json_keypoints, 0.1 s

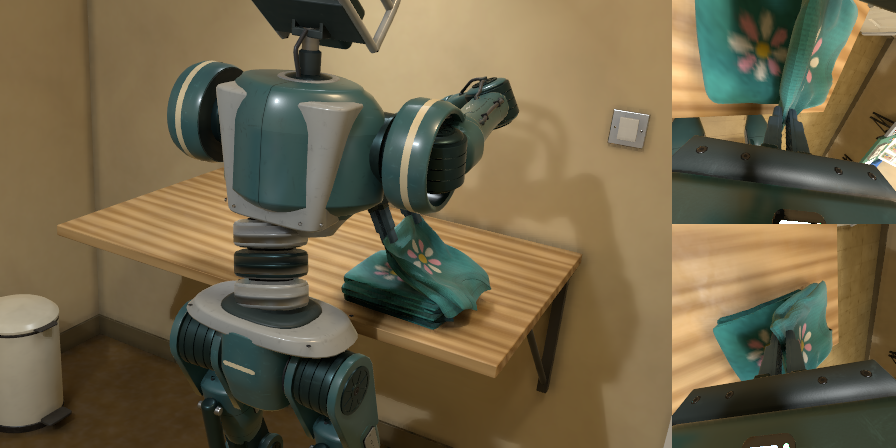R 445 -42 961, 0 -47 -89, -1 -89 47, 8. L 313 -46 958, 1 -45 -89, 0 -89 45, 7. Base. Camera -1082 -660 1544, 83 44 -35, 49 -87 7
{"right": {"points": [445.2, 13.6, 1067.7, 445.1, -30.0, 955.0, 444.8, -54.5, 967.9]}, "left": {"points": [311.7, 8.5, 1065.4, 313.2, -58.0, 964.6, 313.1, -33.7, 952.3]}, "base": [0.0, 0.0, 0.000]}

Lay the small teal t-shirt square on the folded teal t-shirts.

{"right": {"points": [444.5, 25.4, 1057.5, 444.8, -18.8, 945.2, 444.5, -42.3, 957.5]}, "left": {"points": [311.3, 21.0, 1054.7, 312.6, -46.3, 954.4, 312.4, -22.2, 942.0]}, "base": [0.0, 0.2, 0.000]}
